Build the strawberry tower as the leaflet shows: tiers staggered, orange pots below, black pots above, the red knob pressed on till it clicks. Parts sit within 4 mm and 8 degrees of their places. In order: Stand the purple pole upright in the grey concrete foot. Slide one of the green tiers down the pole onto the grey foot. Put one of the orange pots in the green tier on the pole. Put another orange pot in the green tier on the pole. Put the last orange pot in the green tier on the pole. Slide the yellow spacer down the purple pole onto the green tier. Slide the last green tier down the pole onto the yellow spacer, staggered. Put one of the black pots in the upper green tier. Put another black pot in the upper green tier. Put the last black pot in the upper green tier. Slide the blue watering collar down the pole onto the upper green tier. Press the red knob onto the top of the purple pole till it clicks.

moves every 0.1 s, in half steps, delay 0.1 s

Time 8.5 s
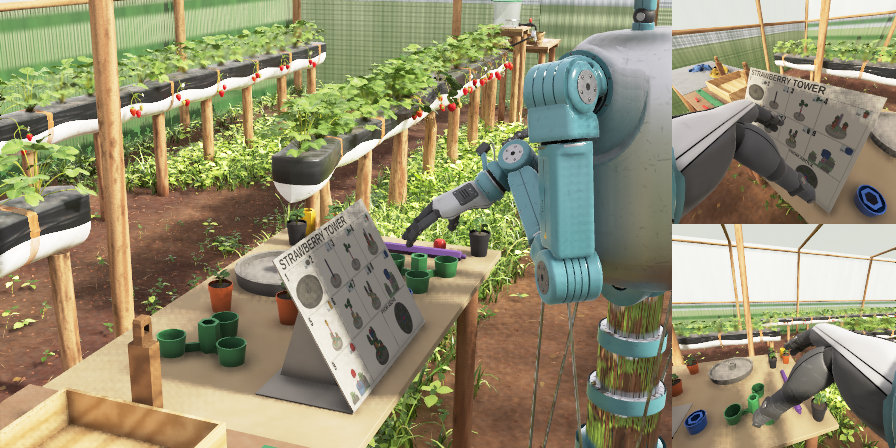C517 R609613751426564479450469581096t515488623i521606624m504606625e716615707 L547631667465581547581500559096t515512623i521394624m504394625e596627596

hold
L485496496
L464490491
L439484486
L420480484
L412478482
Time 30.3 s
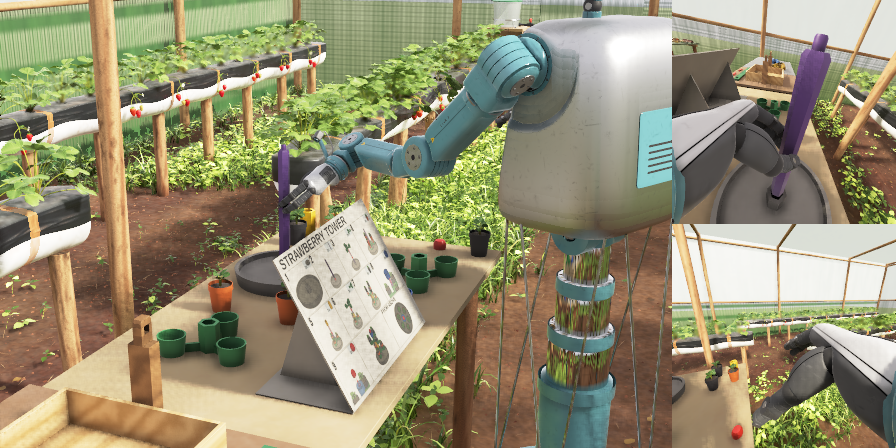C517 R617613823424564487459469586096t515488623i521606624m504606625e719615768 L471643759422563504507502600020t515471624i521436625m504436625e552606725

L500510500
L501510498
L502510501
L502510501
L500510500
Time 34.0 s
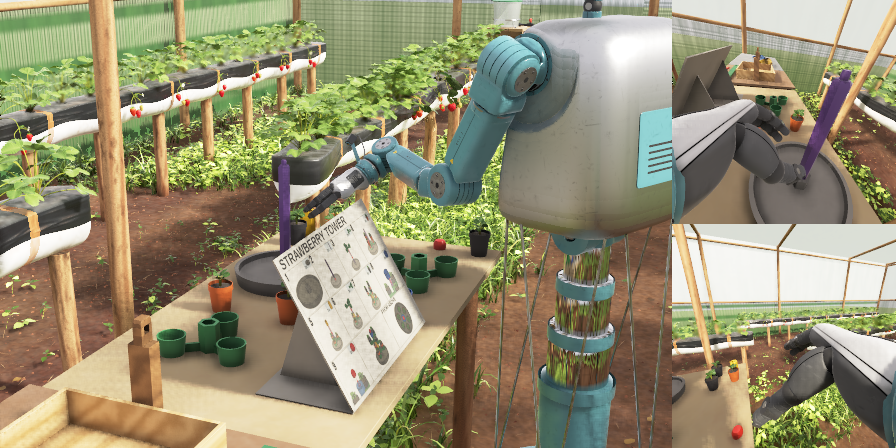C517 R617613823424564486459469586096t515488623i521606624m504606625e719615768 L489645759426565519527502596053t515487624i522419625m504419625e564619713

L547538497497538497500
L548534495497538497500e521524427
L549532494497538497500e508518421
L549530491497538497500e508512421
L550526489497536497500e511508424
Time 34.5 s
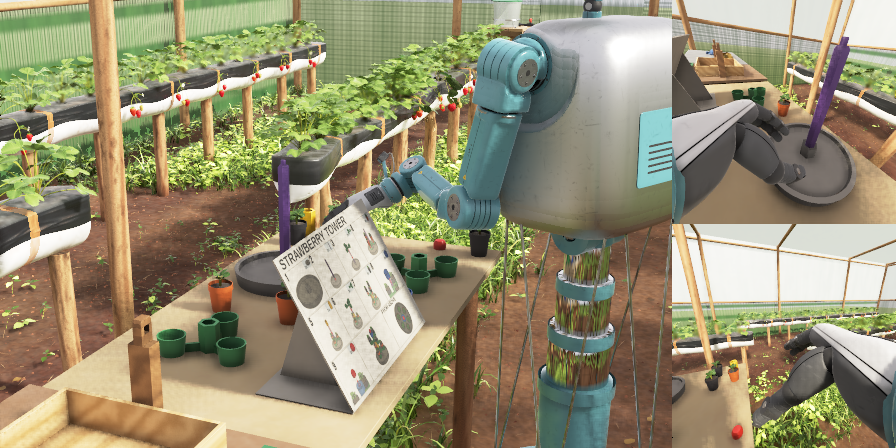C517 R617613823424564486459469586096t515488623i521606624m504606625e719615768 L503655758438567541559504581053t515487624i522419625m504419625e571626693

L553524489497536497500
L551522488497538497500
L553520486498538496500
L554516485498538496500
L552514483497538497500
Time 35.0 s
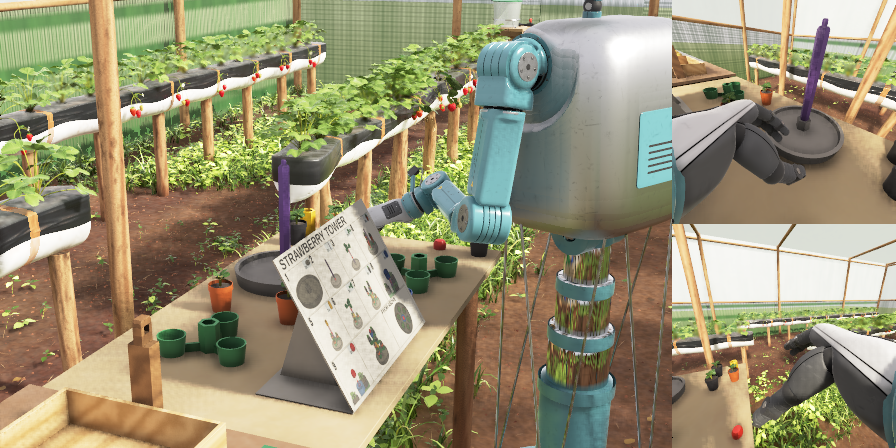C517 R617613823424564487459469586096t515488623i521606624m504606625e719615768 L518661756458570558583504556053t515487624i522419625m504419625e574627673

L552512483497538497500e485480430
L554510482498536496500e479478434
L554508482498536496500
L552506481497538497500
L552502481497538497500
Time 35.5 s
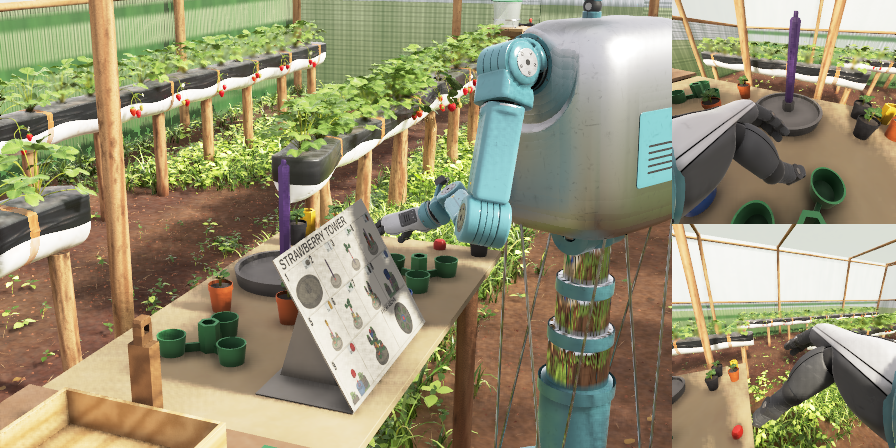C517 R617613823424564487459469586096t515488623i521606624m504606625e719616768 L535664751484573567598502520053t515487624i522419625m504419625e569620652

L552502481498538496500
L551502482498536496500
L545502483497532497500e465468466
L534500487497524497500
L522500492498516499500
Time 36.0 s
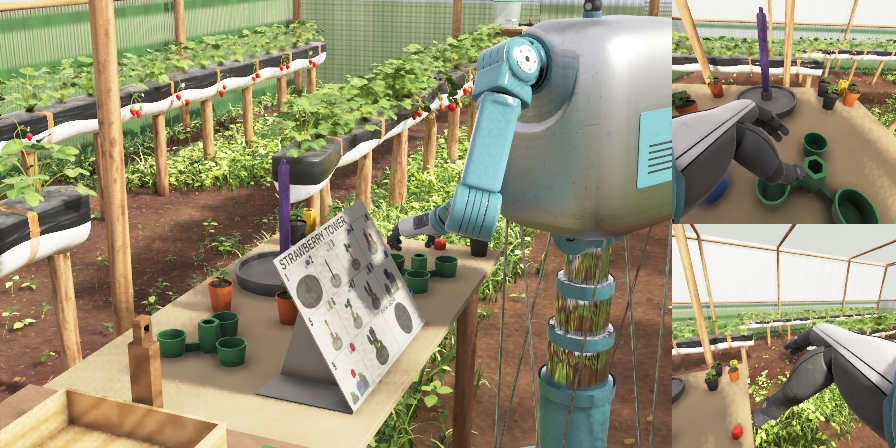C517 R617613823424564487459469586096t515488623i521606624m504606625e719615768 L548664746505574567600500492053t515487624i522419625m504419625e563614642

L511500496
L504500498500504500500
hold
hold
hold
L500514513
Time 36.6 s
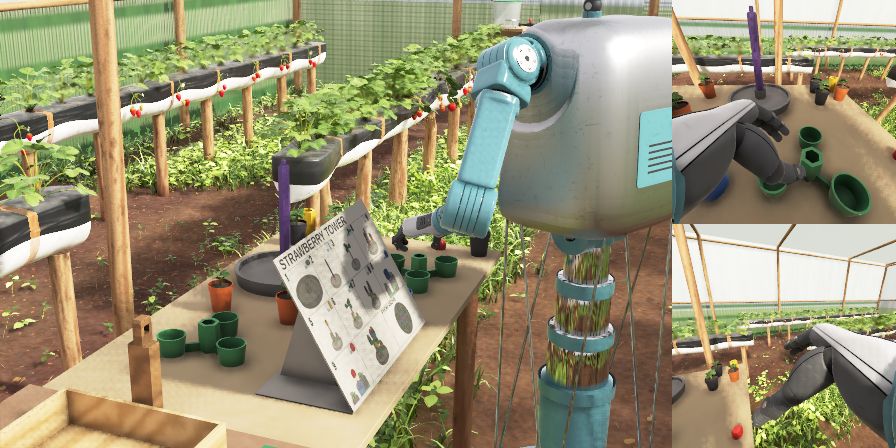C517 R617613823424564487459469586096t515488623i521606624m504606625e719615768 L550664746510574566599500486053t515487624i522419625m504419625e561611640

L501528527
L503536534
L504538537
L503536534
L504532529
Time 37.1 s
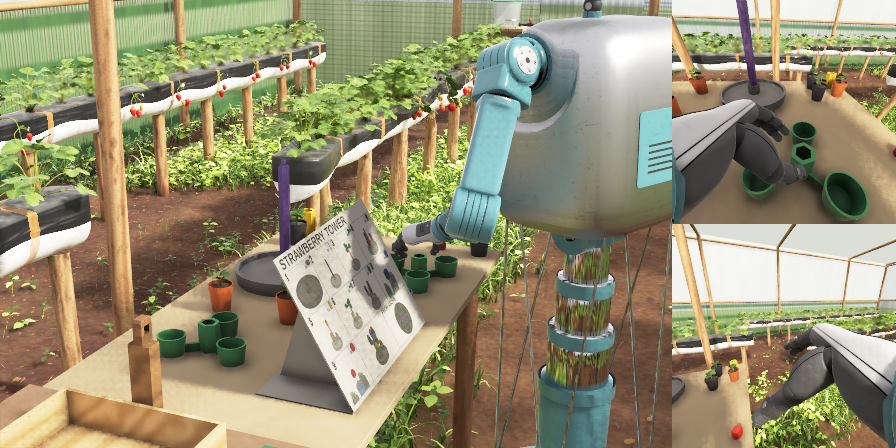C517 R617613823424564487459469586096t515488623i521606624m504606625e719615768 L551671752510574566599500486053t515487624i522419625m504419625e564617647

L504526524
L503522518
L502512510
L502504504
hold
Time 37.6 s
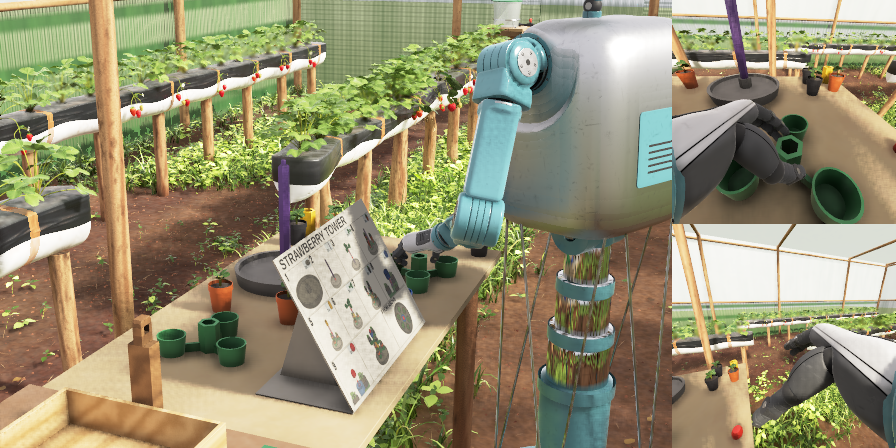C517 R617613823424564487459469586096t515488623i521606624m504606625e719615768 L551678758510574566599500486053t515487624i522419625m504419625e567621654

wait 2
Lt500493500i499505500m500505500
hold
Li500505500m500505500
Lt500496500i500505500m500505500
Lt500496500i500505500m500505500
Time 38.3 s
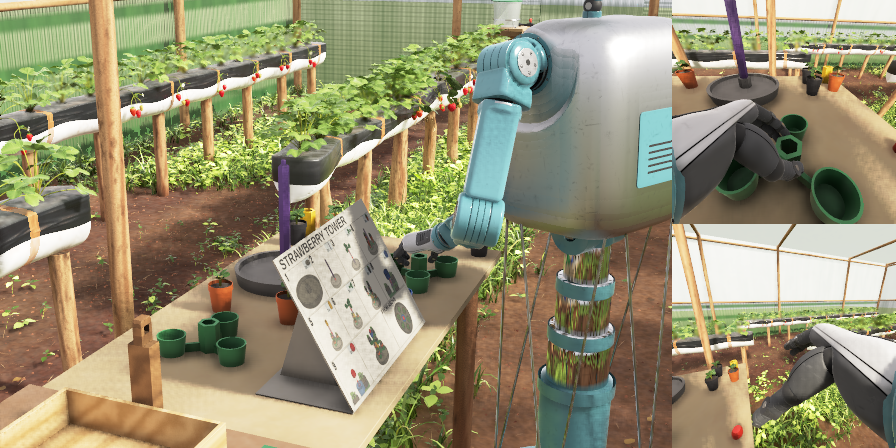C517 R617613823424564487459469586096t515488623i521606624m504606625e719615768 L551678758510574566599500486041t515481624i521425626m504425625e567621654

Li500505500m500505500
Lt500499500i500506500m500505500
Lt500496499i500503499m500501499
Lt501488497i500506498m500502498
Lt501480495i500510497m500504498
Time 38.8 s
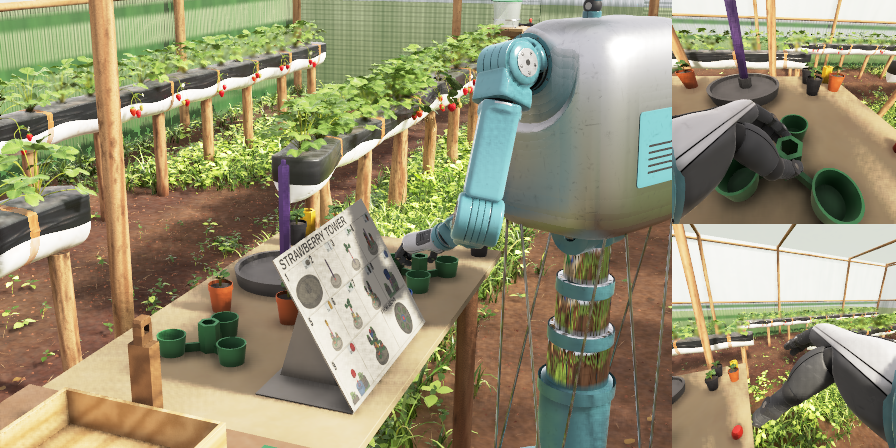C517 R617613823424564487459469586096t515488623i521606624m504606625e719615768 L551678758510574566599500486035t515480625i521430626m504430626e567621654

L500486500t501480495i500511497m500506498e490496497
L500464500i499512497e484492492
L494438501500496500500m500507498e483492489
L488416505500492500500e487494494
L473408514500486500500e485500509
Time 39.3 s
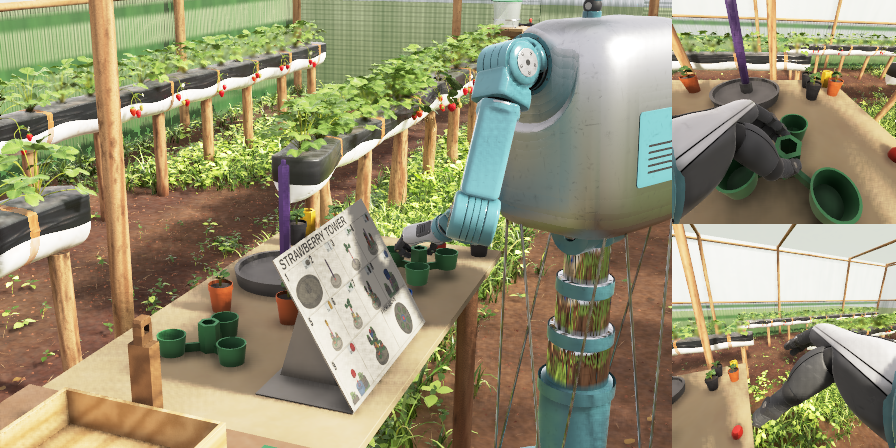C517 R617613823424564487459469586096t515488623i521606624m504606625e719615768 L551670758509574566599500487033t515477624i521430625m504429625e565619652

L455410523502480501500e484506529
L442416527502478501500
L436420530500478500500
L436420533500476500500
L436420533500476500500e480512574
